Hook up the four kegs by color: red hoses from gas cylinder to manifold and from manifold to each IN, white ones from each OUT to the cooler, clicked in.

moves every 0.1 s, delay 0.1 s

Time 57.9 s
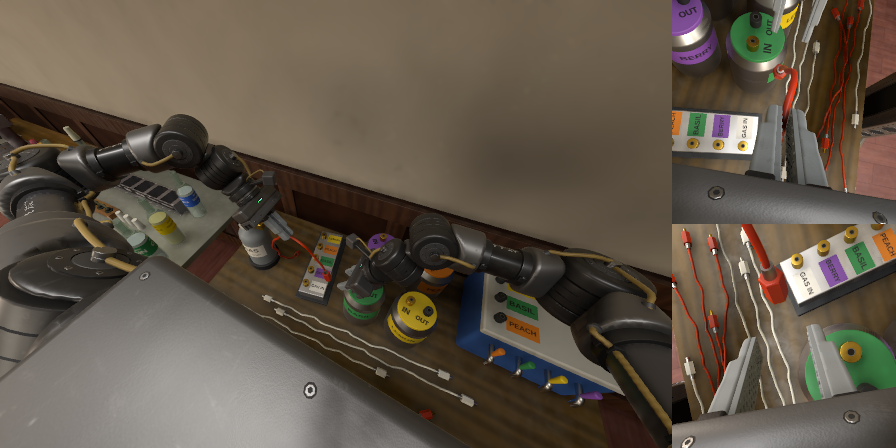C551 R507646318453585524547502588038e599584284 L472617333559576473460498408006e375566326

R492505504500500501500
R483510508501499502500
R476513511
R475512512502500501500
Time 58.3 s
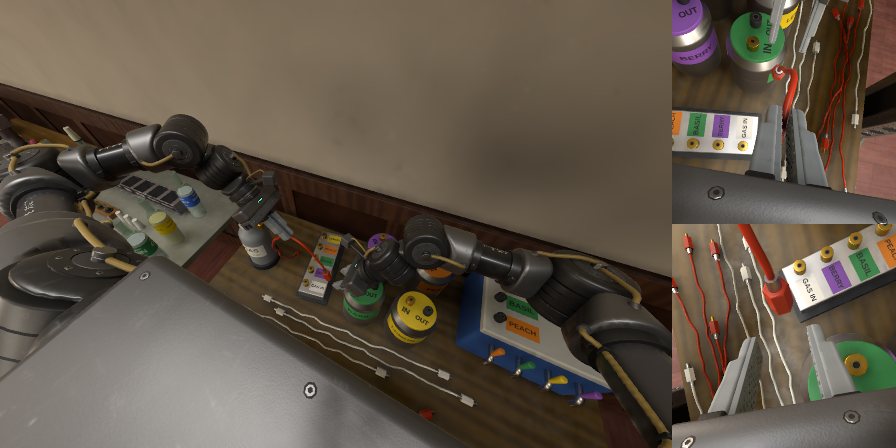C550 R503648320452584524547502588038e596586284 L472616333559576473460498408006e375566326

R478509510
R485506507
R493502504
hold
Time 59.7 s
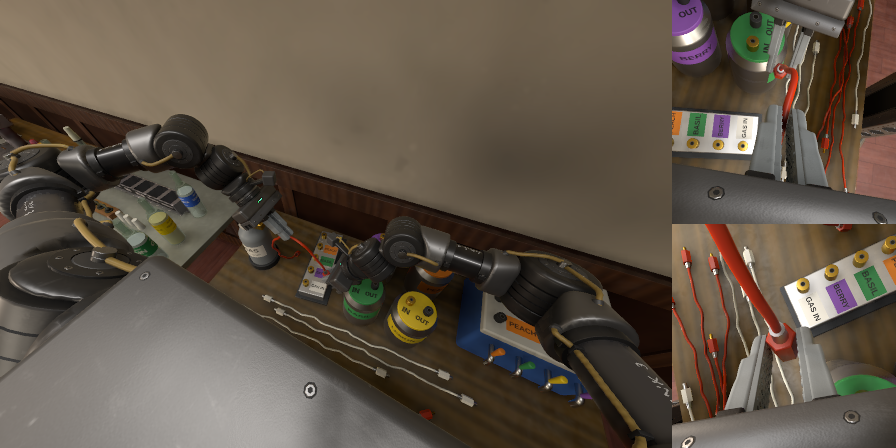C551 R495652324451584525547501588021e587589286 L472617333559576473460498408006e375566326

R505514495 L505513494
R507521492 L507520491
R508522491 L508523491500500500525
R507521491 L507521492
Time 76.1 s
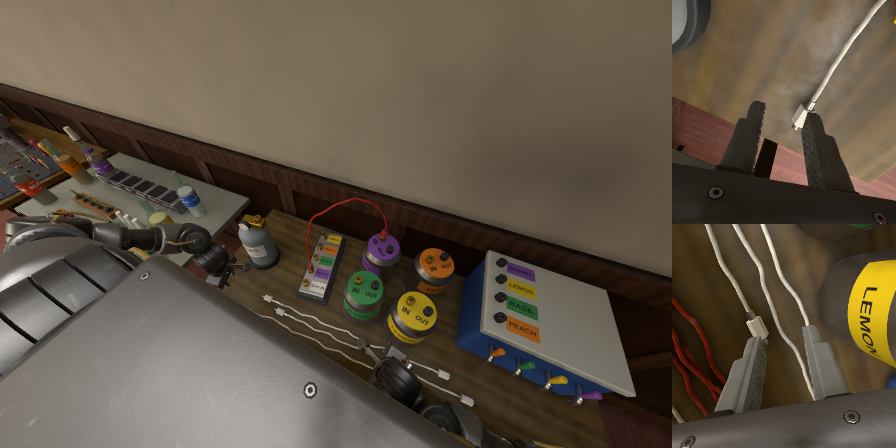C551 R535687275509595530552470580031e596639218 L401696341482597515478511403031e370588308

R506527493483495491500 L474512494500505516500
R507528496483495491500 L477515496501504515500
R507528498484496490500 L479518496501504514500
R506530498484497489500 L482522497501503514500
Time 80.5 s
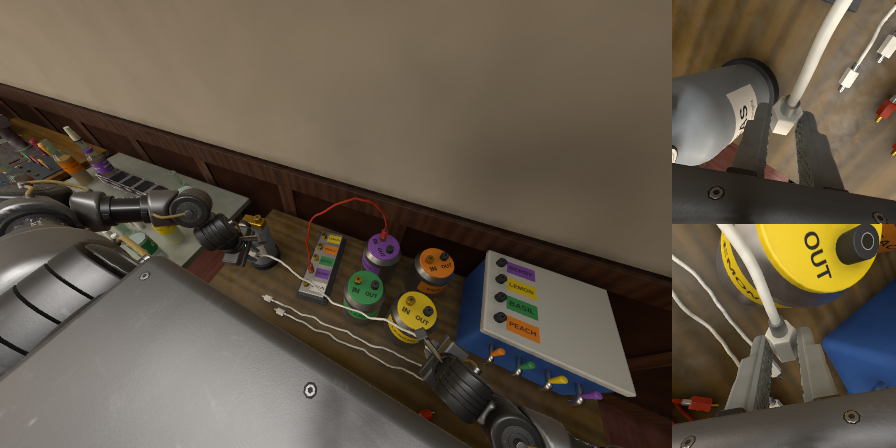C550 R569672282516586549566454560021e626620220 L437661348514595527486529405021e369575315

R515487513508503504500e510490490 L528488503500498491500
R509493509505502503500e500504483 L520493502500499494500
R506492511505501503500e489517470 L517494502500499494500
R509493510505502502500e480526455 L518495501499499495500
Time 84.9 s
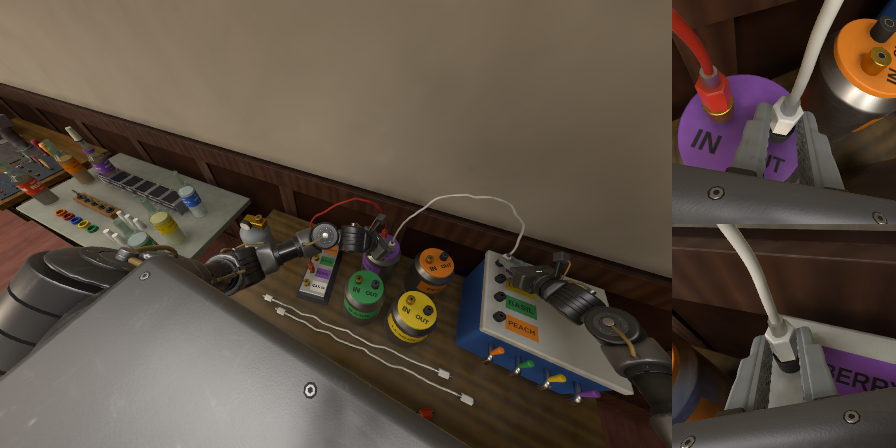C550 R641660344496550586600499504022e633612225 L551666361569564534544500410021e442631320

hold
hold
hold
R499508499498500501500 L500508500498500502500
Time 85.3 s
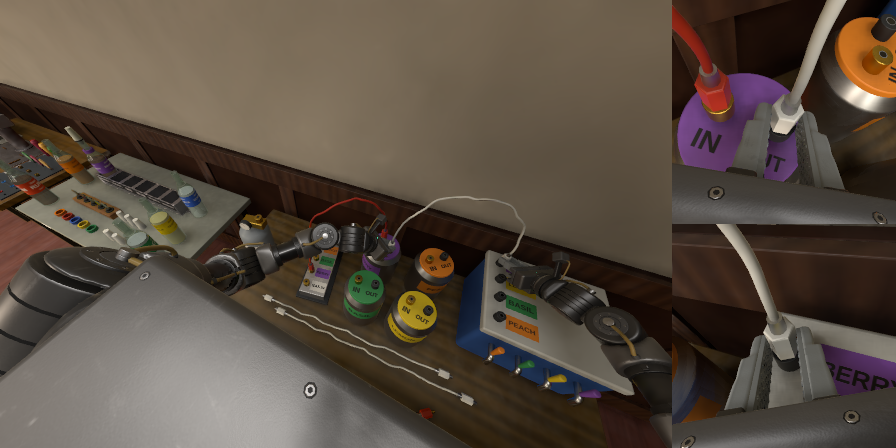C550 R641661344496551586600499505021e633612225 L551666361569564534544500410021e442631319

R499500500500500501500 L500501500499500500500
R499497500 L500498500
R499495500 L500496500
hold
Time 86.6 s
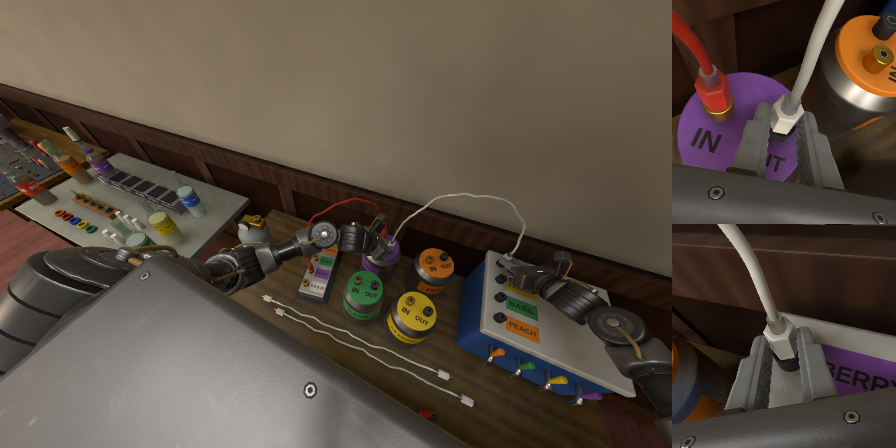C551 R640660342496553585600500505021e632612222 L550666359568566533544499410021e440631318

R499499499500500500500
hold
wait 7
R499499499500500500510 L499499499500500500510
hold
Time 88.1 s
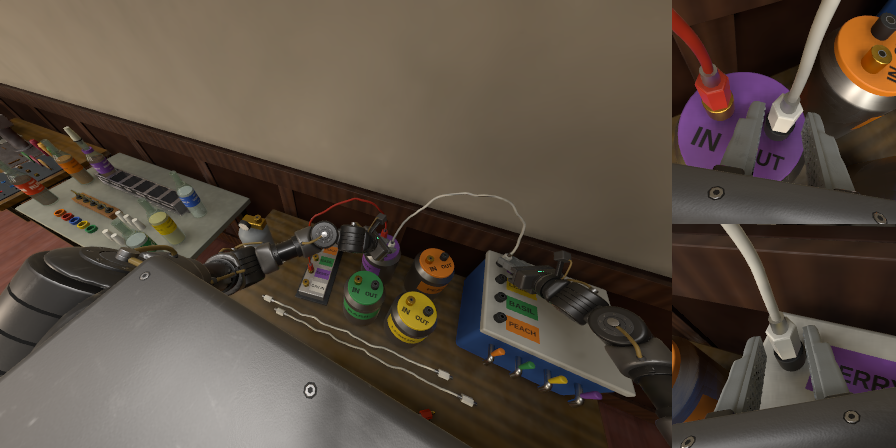C550 R640660342496553585600500505031e633612222 L550665359568566533544499410031e441631318

R499485477500498495500 L482483491505501501500
R490483464498497490500 L466480484507502504500
R478486457496496487500 L455484477508503507500
R466494456494496485500 L448494473509503510500
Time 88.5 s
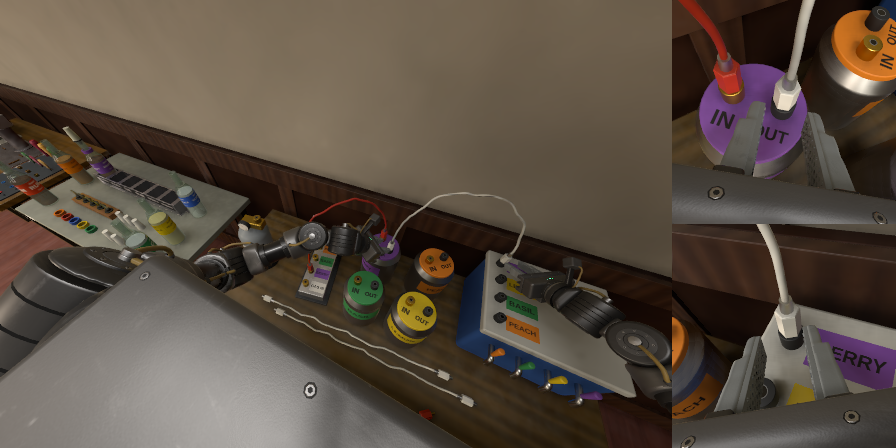C551 R637655332499554584599491508031e635610213 L540659354566565536542507410031e433630317

R459501460493495484500 L447503473509503511500
R455508463492494484500 L448510474508504512500
R455511464492494484500 L450513475507505513500
R455514464491494484500e494507487 L452516475506505514500
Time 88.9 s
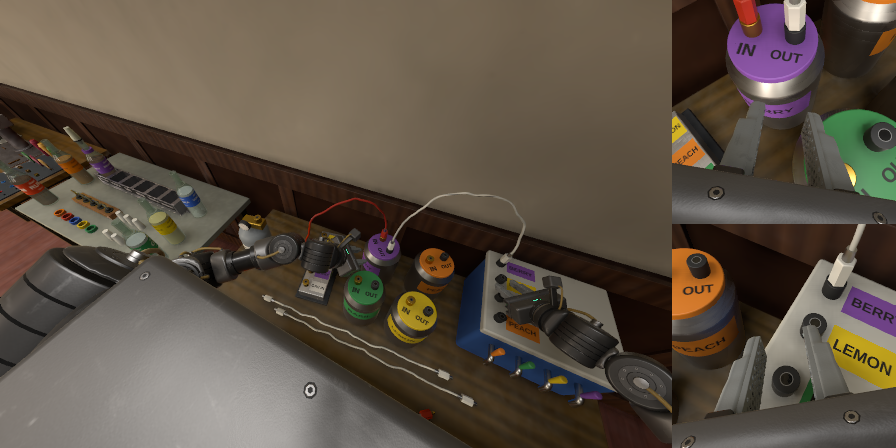C550 R622655316505561579594471516031e637609200 L520660344558570541536524410031e415628313

R455517464490494484500e491511491 L452519475506505515500
R456518464489494485500e488514494 L453521476505505516500
R459519464488494485500 L455523477504505517500
R465518465486494486500 L459523479503505517500
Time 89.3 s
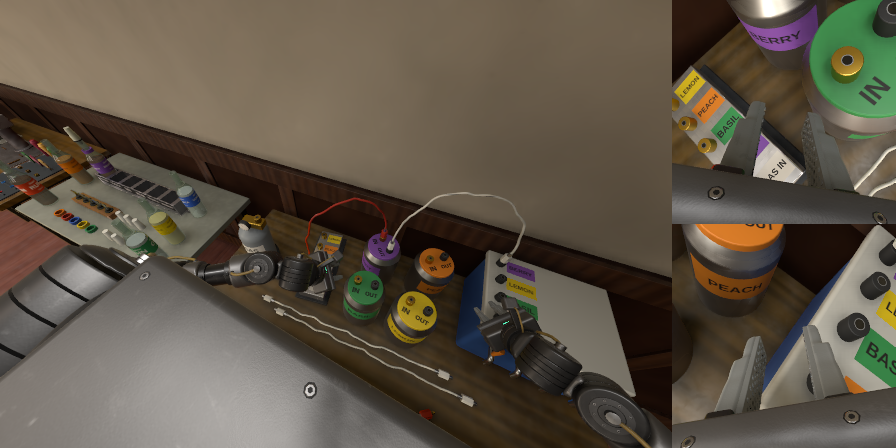C550 R604662302513570571584455529031e634613196 L502668335546578543523537410031e401625306

R470519465485494487500 L462525480501505518500
R476518467485495487500 L465523482501505518500
R481520467484495488500 L466522485500505518500
R486520468483495488500e482517497 L467523484499505518500
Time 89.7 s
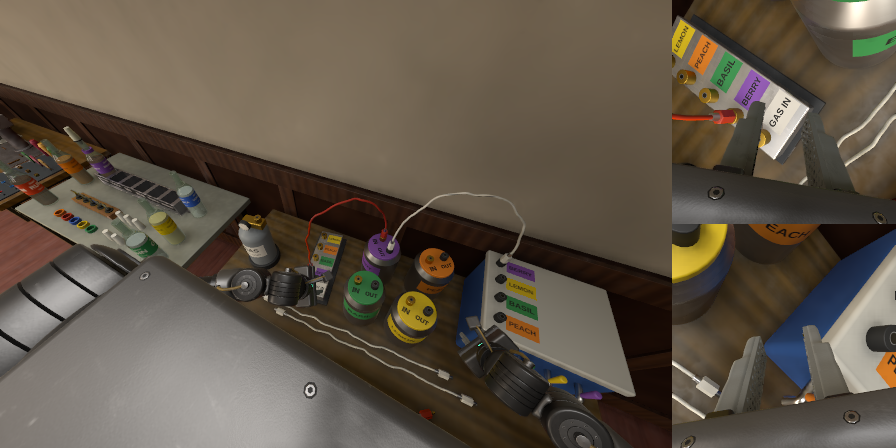C550 R594668290521578559574448543031e629619196 L489676328532585542509542410031e394624300

R490521468483495489500e476521490 L468522486499505518500
R494521469483495490500 L470521487499505518500
R499522469482495491500 L471521488498504518500e501508485
R503522471482495491500 L473520490497504518500e503510480
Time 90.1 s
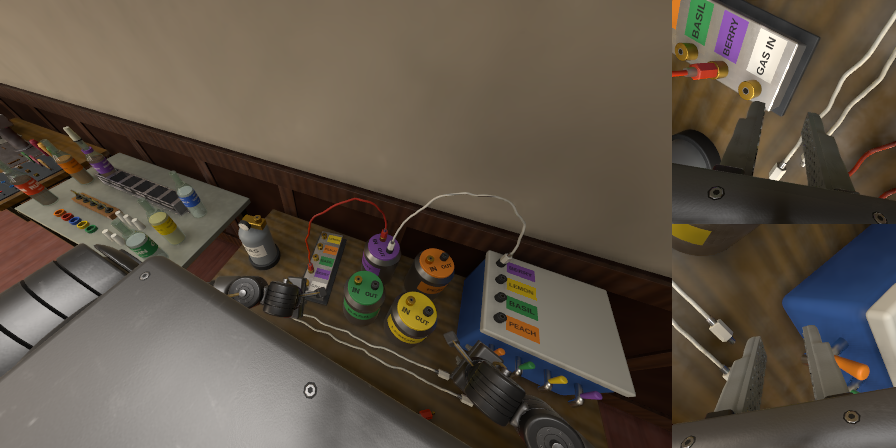C550 R590677276531587539561450562031e621626193 L474686322510591540490541409031e392623297

R507522473482495492500 L474519491497504518500e505511480
R510523476481495492500 L474517494497505518500e507511483
R512524477481496493500 L475517497496504518500e508511485
R514524479481496493500 L476517498495504518500
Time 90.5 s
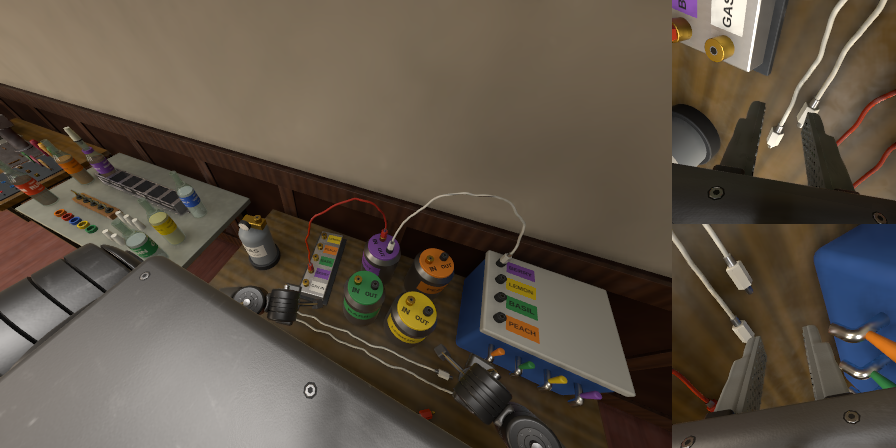C550 R592686265538591519551462577031e611632188 L464693319490593536476533409031e393627290

R515526480481496493500 L477517500495503518500
R516527482481496493500 L479518502494503518500
R516530484481497493500 L480520504494503518500
R515533486481497493500 L482525505494503518500
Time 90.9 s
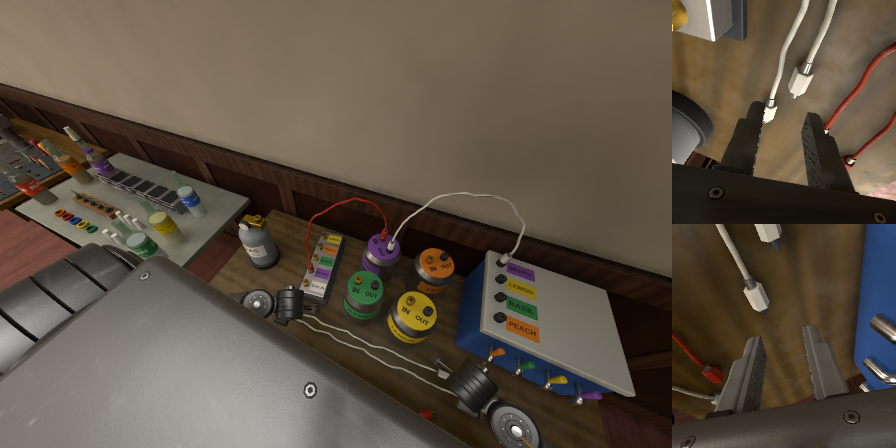C550 R598697258546589498544480587031e606635189 L455700319469590529465518408031e398631285

R512534488482498493500 L485526506495502517500
R508529492486498494500 L489524504496501514500
R504520496491499496500 L494517502498501509500
R501510498 L497509501499500505500
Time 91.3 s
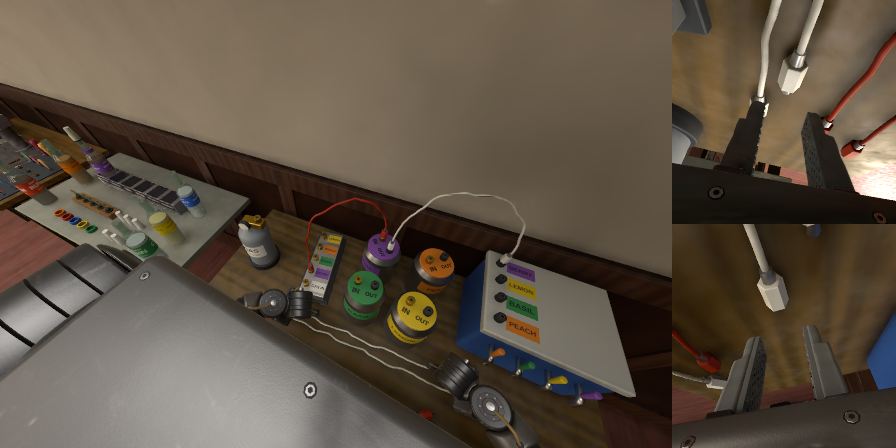C551 R603709253554582480540496591031e603638197 L449710320451584525460504408031e406635286

R500503499499500499500
hold
hold
R501507500499500499500 L500507500501500502500
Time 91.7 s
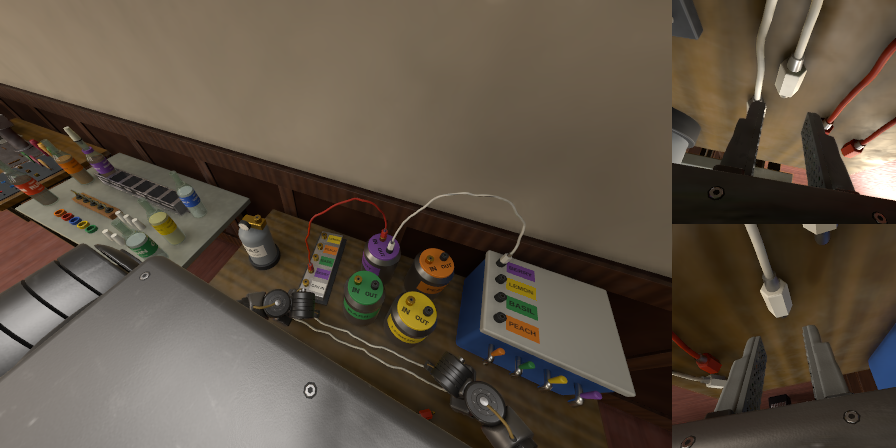C550 R603711253555581479540497592031e602638200 L449711321449582524460502408031e408636288

R501515501497500497500 L499515501501500504500
R500521501496500496500 L499520501501500505500
R500521502497500497500 L499520501500500505500
R500517500498500498500 L500517500500500504500
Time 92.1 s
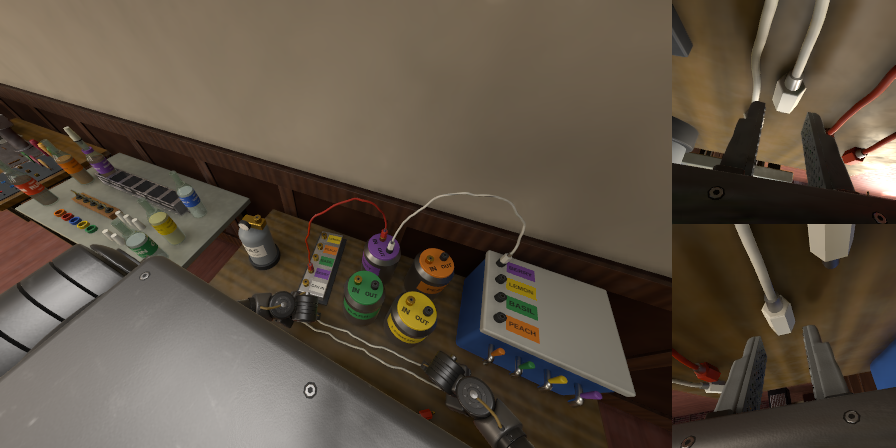C551 R603717253558578475540499592031e601639204 L448717321444579525460501408031e412637290

R499512500498500499500 L500512500
R499506499499501499500 L500506499
R500502500
hold
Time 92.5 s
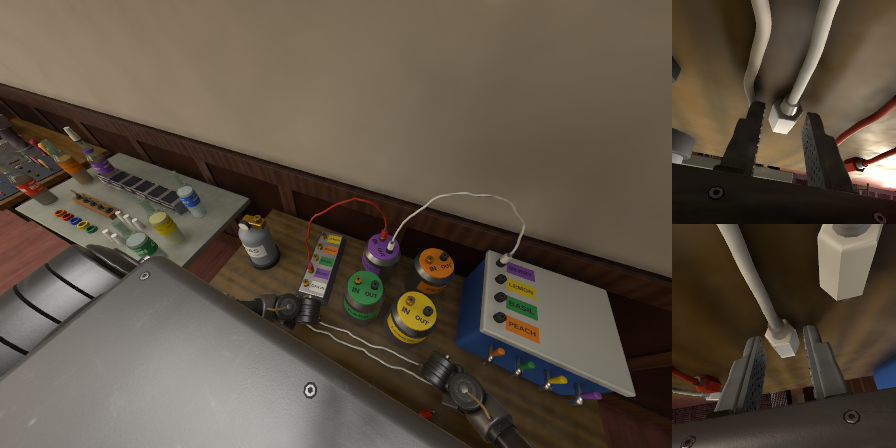C550 R603721253559576473541500591031e599639208 L448721321442577526460501408031e416638292

R500500501500499500469 L500501500500501500469
R500500500
R500500500500500500500
hold
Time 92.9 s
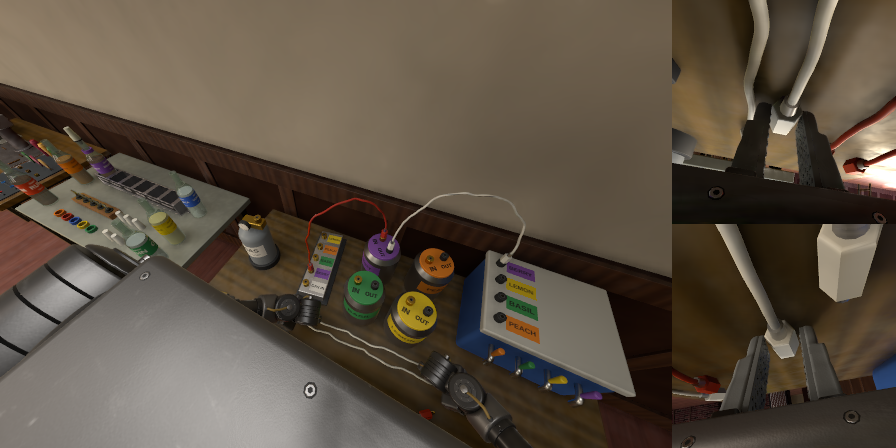C550 R603721253560576474540500592022e599639208 L448721321442577526460501409021e416638292

hold
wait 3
R500497498504500502500 L504495498501499496500
R500493496508500503500 L508488497502497492500
R500487492512501505500 L514478496504496487500
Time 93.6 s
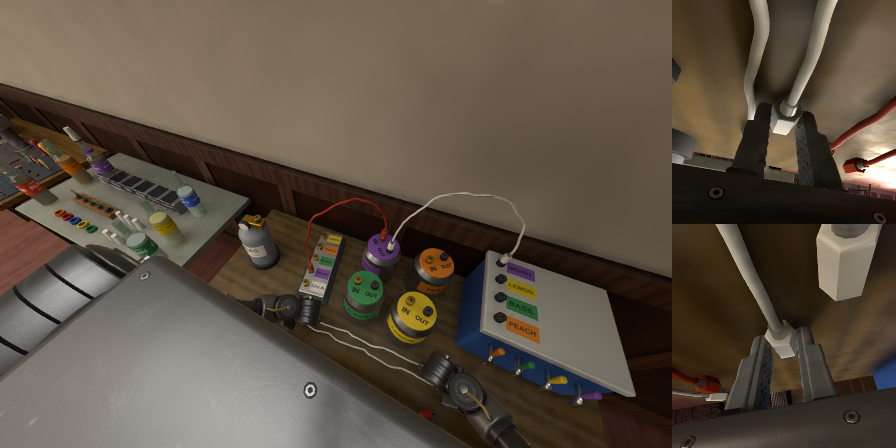C551 R603721253559577475541499591021e600639207 L449721321443578526460502408021e415638292

R500483490515501507500 L519471495505495484500
R501479489517501508500 L523467494506495482500
R502477490518502508500 L526466493506495482500
R503474490518502509500 L531465492505495481500
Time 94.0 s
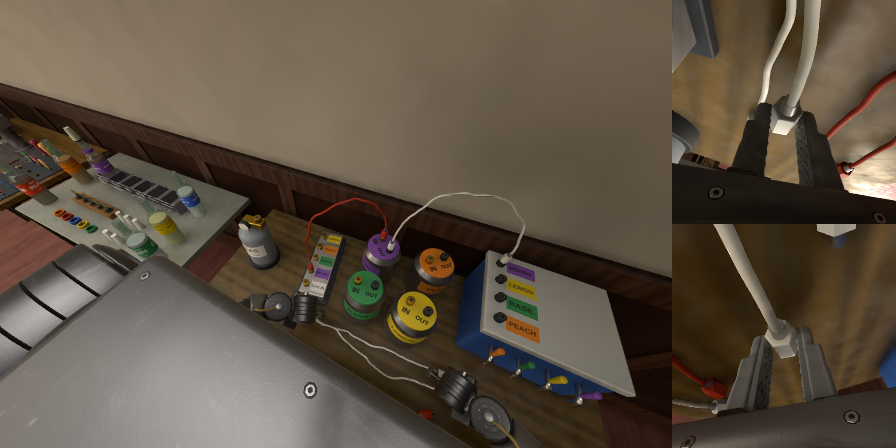C550 R603715250552585490542485589021e609634195 L456710319458586528468515407021e407636289

R503473490517502510500 L535466491505494481500
R504471492517502510500 L539465491504494481500
R505470493516503510500 L542465491504494482500
R506468496516503510500 L546464493504494482500
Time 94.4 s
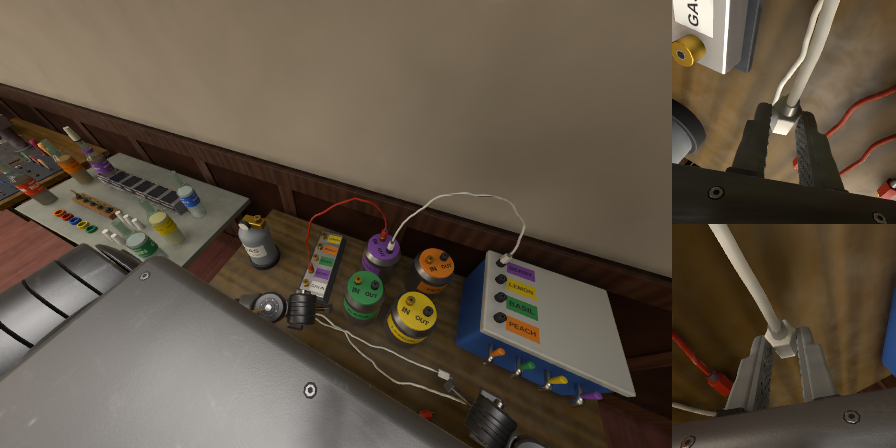C550 R604704246541591509548470583021e620623181 L469697316479592532480528406021e404634289

R506468497515503511500e512471463 L548463494504494482500
R507468501514503511500e513471469 L548463495503494482500
R507468502513503511500e515469477 L549464496502494483500
R508468506512503511500 L550465498502494484500
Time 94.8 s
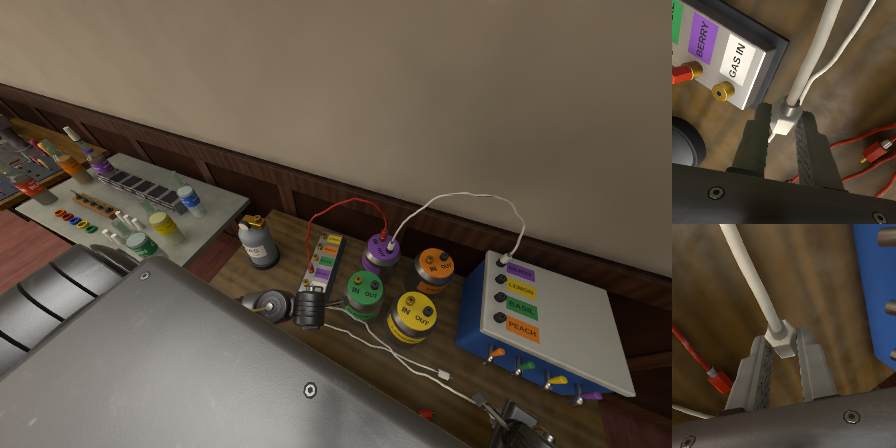C550 R606691245528592527556461573021e626612168 L487682313499593536496536407021e410636292

R508470508511503511500 L550465501502494485500
R509472512510503511500 L551466504502495485500
R510473514510503510500 L551467507502495486500
R510474517509503510500 L551470509501495487500
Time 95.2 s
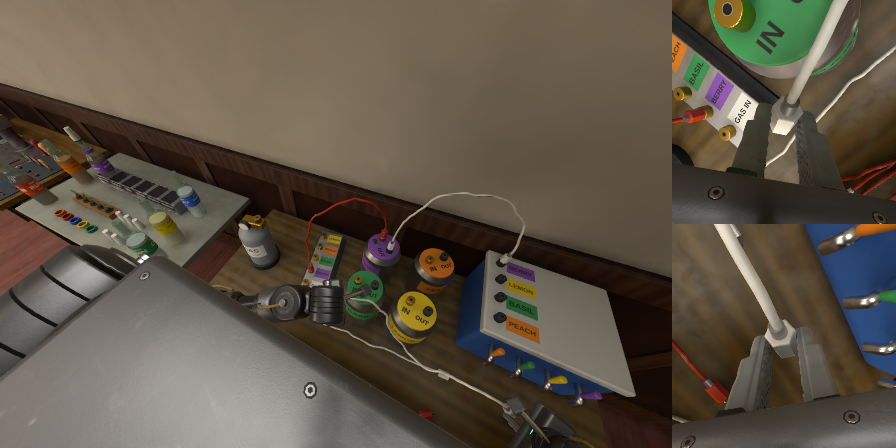C550 R609679248516590540565459564021e634598164 L507668313516591539511537408021e424640295

R509475519508504510500 L552472512501495487500
R509476521508504510500 L554475514501495487500
R508477522507504510500 L554479517501496487500
R507477523507504510500 L554482518500496488500
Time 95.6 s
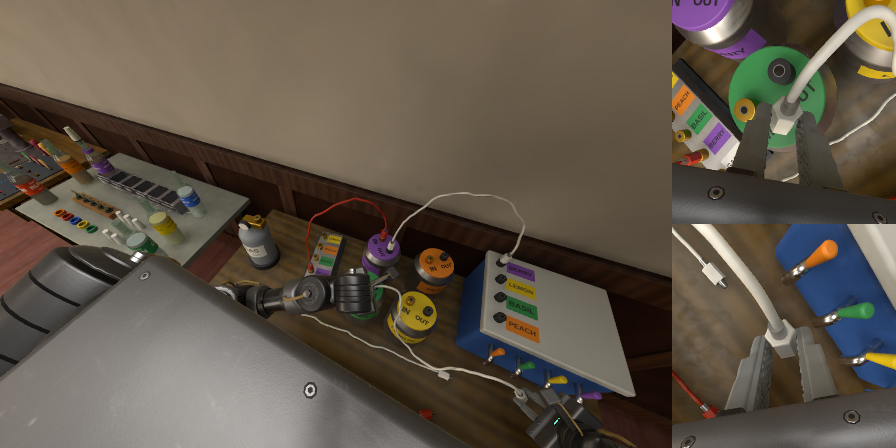C550 R613670254508587549572461557021e640589166 L525658317527587541523536410021e441641299

R506477523506504510500 L554484520500496488500
R505477524506504511500 L554485521499495488500
R504477525506504511500 L554487523499496488500
R503478527506504511500 L553489524499496488500
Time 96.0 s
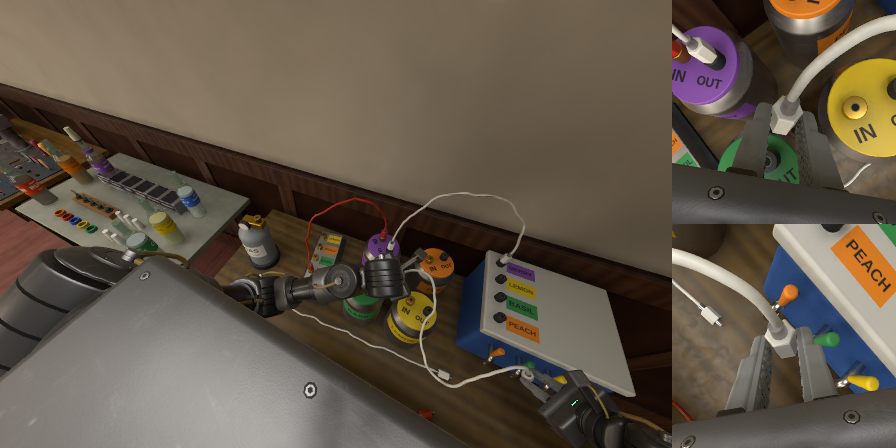C550 R616660264498582557581468549021e643585168 L549650325539581544535531412021e457639303

R503479528506504511500 L553490526499496488500
R503480530505505511500 L552492527498496488500
R502481532505505511500 L552494528497496488500
R502483535505506513500 L551498529496496487500
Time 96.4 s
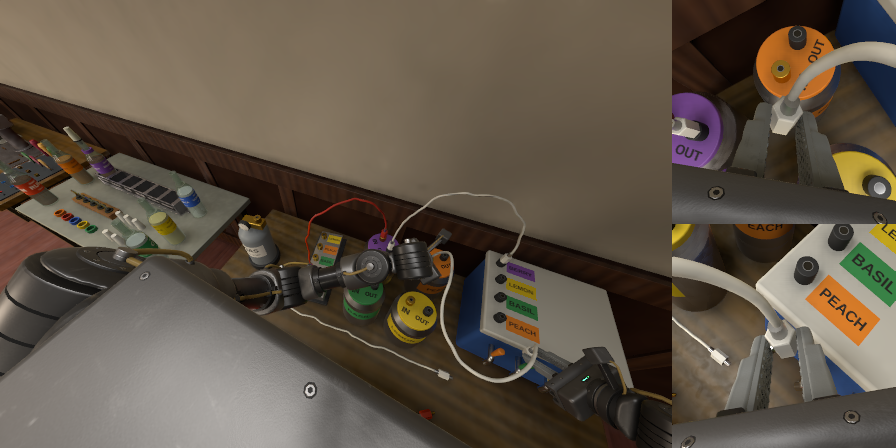C550 R617652275490576564588477542021e644586172 L571646335549575544544522413021e472634307

R502487539505506514500 L549503531496495486500
R502496541505506514500 L544515530496495485500
R501507540505506514500 L536525527495496486500
R500514528503505510500 L522529519496498490500
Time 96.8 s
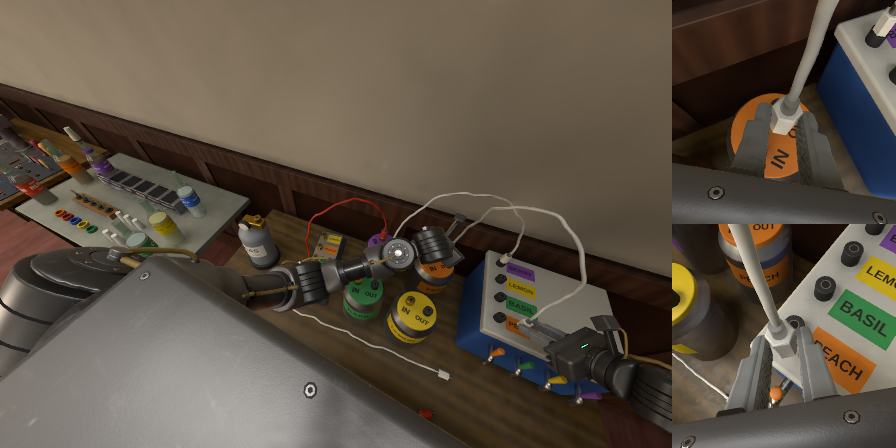C550 R618647290481569570594492533021e644593181 L591647346559568544553509415021e484629307

R499516515502503506500 L509524509498499494500
R499510504 L501515503
hold
R500500499
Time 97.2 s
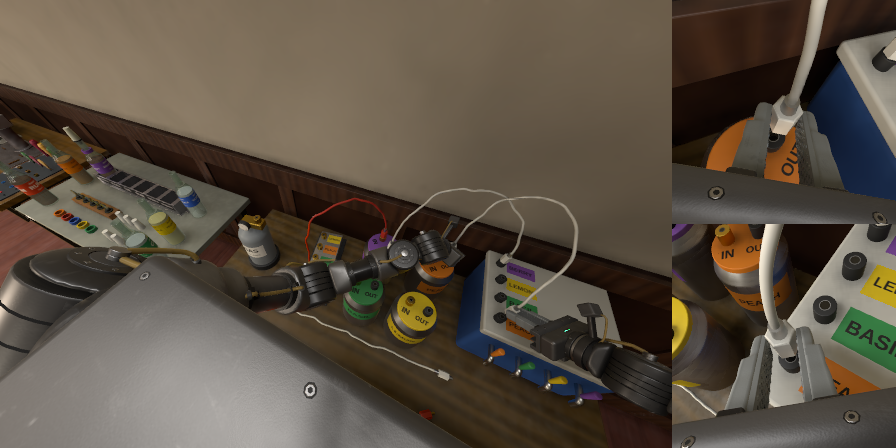C551 R618653298478565573596501529021e641601185 L597657351565563542555500416021e487628305

hold
hold
hold
hold
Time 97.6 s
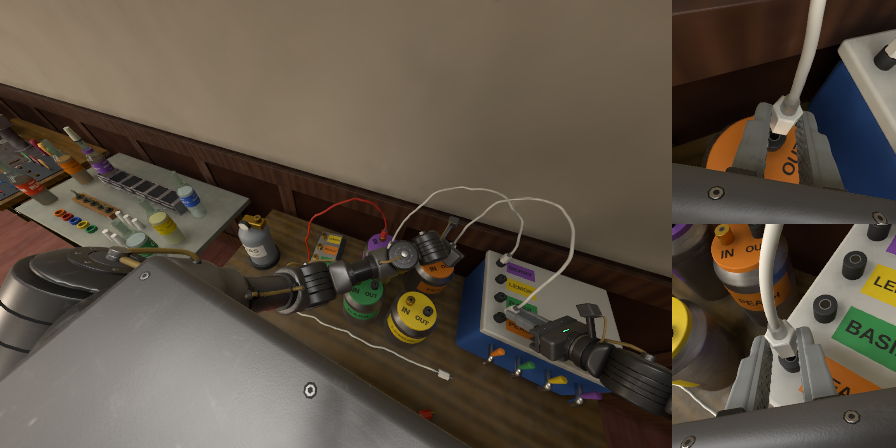C551 R618653298478565573596501529021e641601185 L597657351565563543555500416021e487628305

hold
R499504499500501500500 L498506500
R499508499 L497512500
R499511499 L498515500
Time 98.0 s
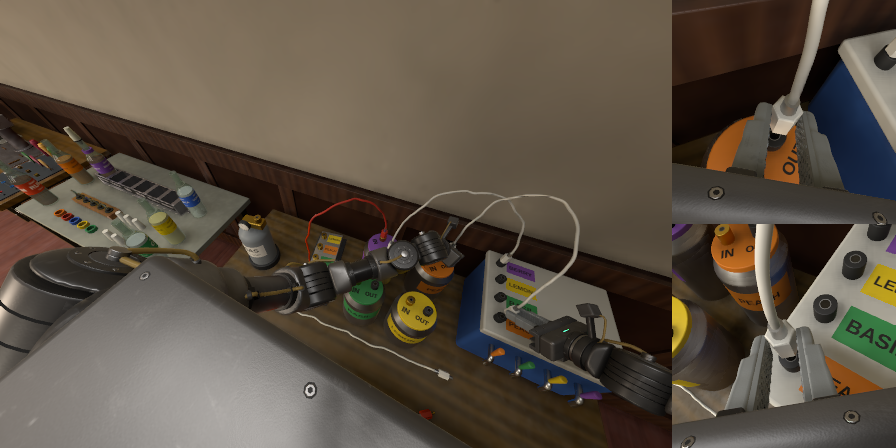C550 R618653298478565573596500528021e641601186 L597657351565563543555500416021e487628305

R499511500 L499512500
R499513500499500500500 L500513500
R499515500 L500515500499500501500
R500517499497500500500 L499519499498500502500
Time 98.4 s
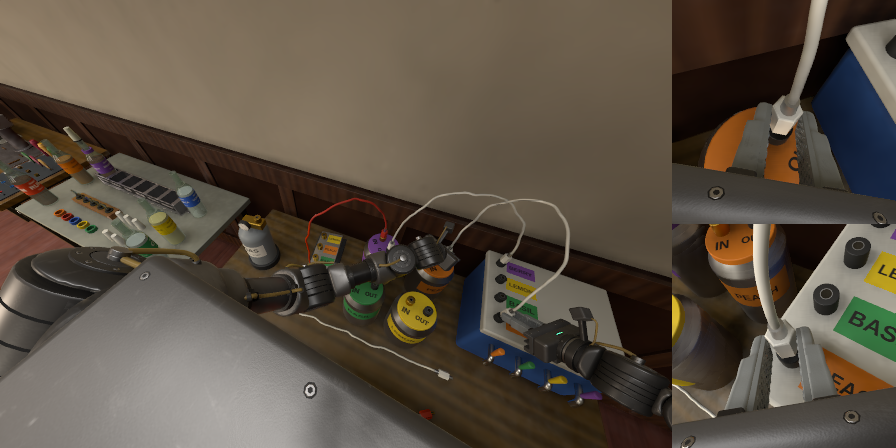C550 R618658298478565573596501528021e639604186 L596663351565563543555500416021e486629304

R499519499496500499500 L498521499497500504500
R499519499 L499521499
R499515499496499500500
hold
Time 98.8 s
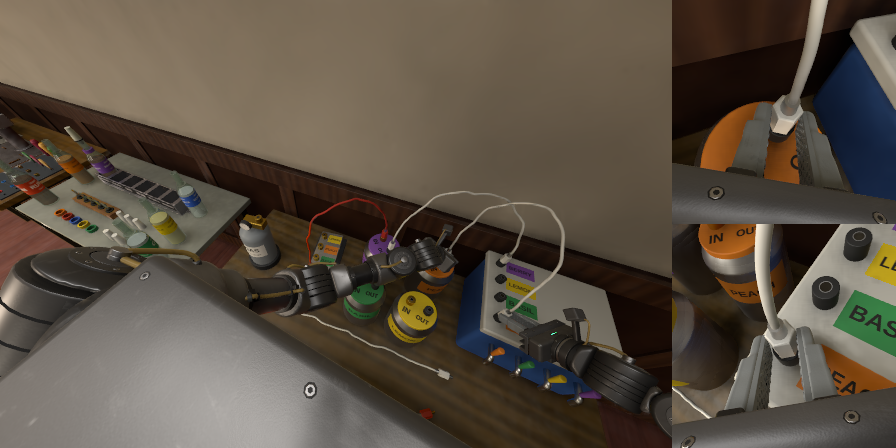C550 R619660299480565573596499527021e639605187 L598666352565563543555500417021e489629305

hold
hold
R499506499498499501500 L499508500499501502500
R499500500499499501500 L499501500500501501500
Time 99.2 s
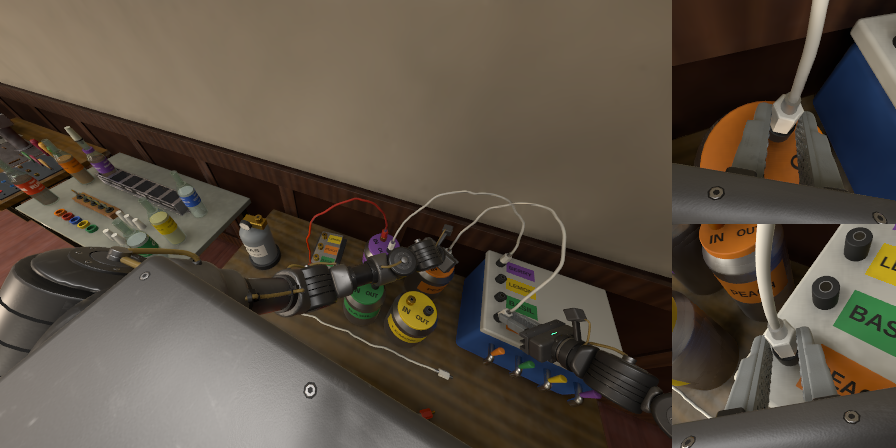C550 R619660299479565573596500527021e639605187 L598666352565563543555500417021e489629305

R499497500 L499498500
R499496500500500501500 L499497500500500500500
hold
hold
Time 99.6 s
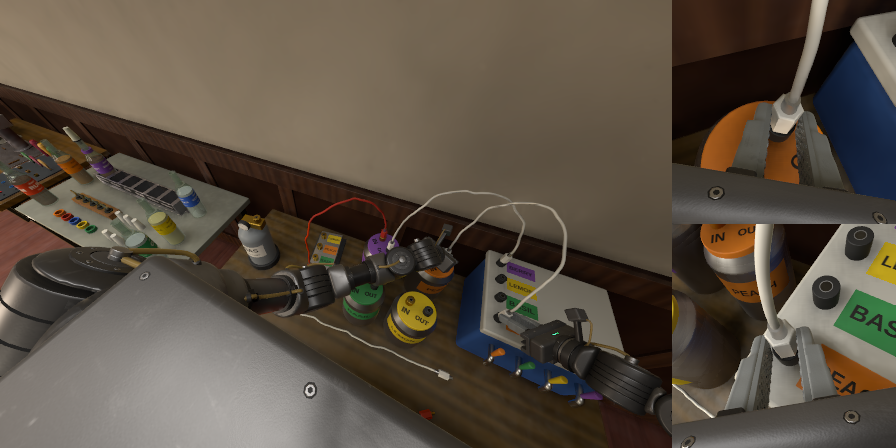C551 R618660298478565573596501528021e638605186 L596665351565563542555500416021e486629303

R499499499500500500500
hold
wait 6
R499499500500500500510 L499496500501500500510
L499497500
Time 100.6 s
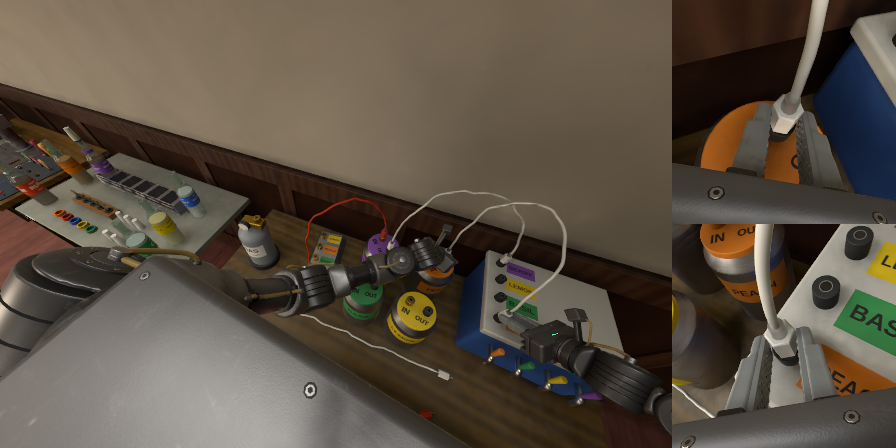C551 R618660298478565572596501528021e638605186 L596665351565563542555500416021e486629303

hold
hold
hold
R502495494500499499500 L495497497
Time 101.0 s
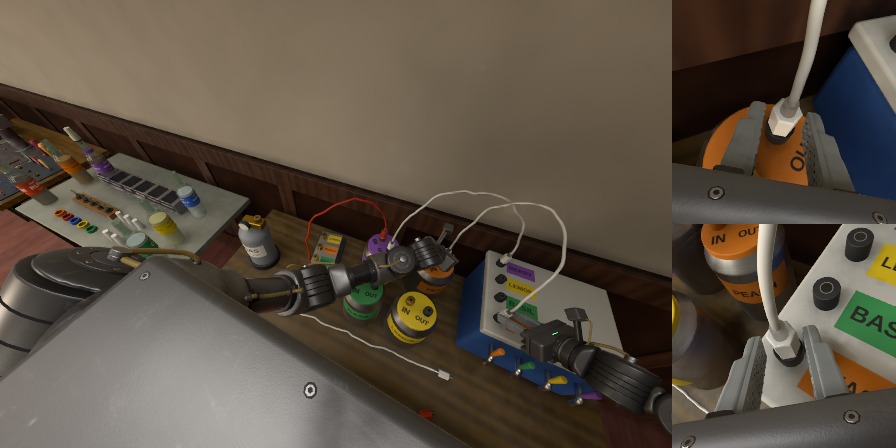C550 R618660298478565573596501528031e638605186 L596664351565563542555500416031e487629304

R504486487500498497500 L489490492500500502500
R504481476499496494500 L476483485502501505500
R500482467498493491500 L461480479503503509500
R494491463497491488500 L450482477504504511500
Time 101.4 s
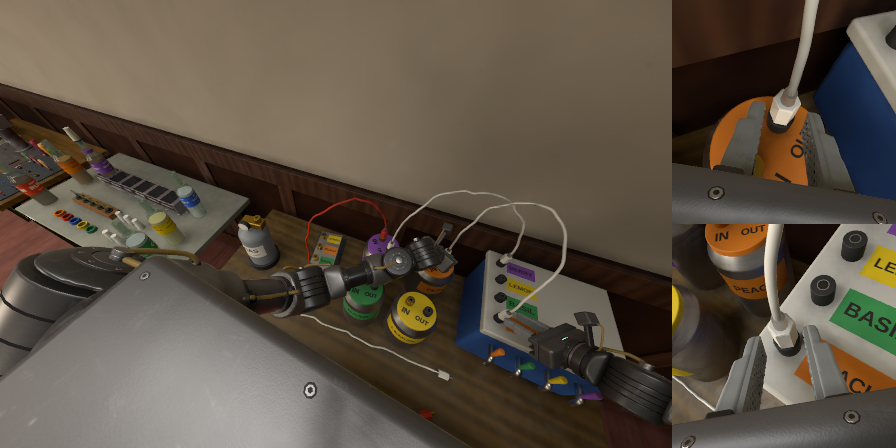C551 R619656293479566572595498530031e640600182 L592661348563565543554502416031e482631303

R488501465497490487500 L445488478504504512500
R484511468496490486500 L442495479503504513500
R482517470496490486500 L441499481503505514500
R479521472495490486500 L440503482503505515500
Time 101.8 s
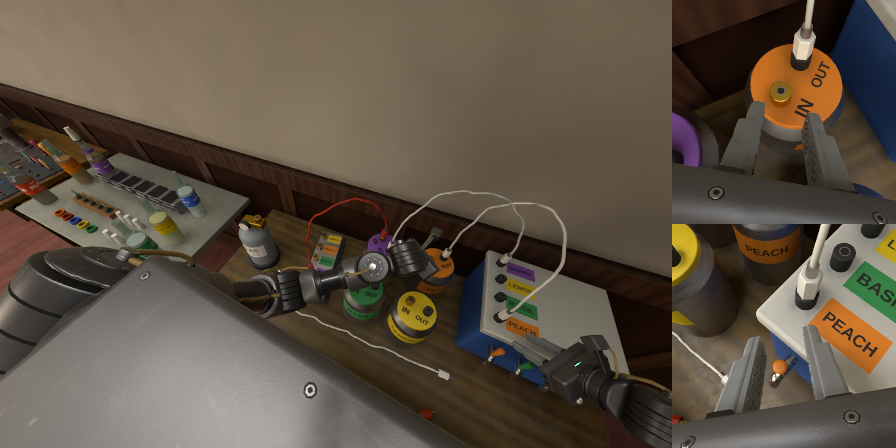C550 R616655279482573566589483542031e643591174 L572655340555571543548515414031e467636304

R478523472495489487500 L440505483503505515500
R477523474495489487500 L440507484502505515500
R478524475495490487500 L440508486502505514500
R477525476495490487500 L439511486501506515500
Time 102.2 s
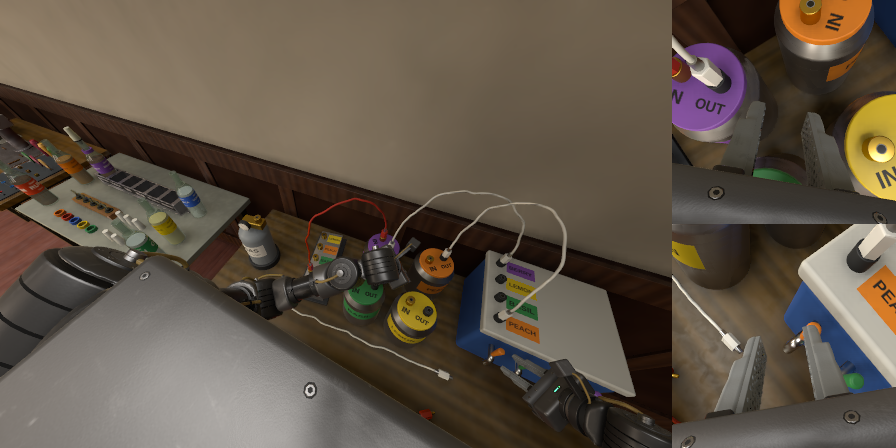C550 R607664268487580559578471556031e640593170 L548656333544579543538527411031e452641299

R477525476495490488500 L438512487501506515500
R477524478494490488500 L438514488501506515500
R478523479494490488500 L439515489501505515500
R478521482494490488500 L440519491499505515500
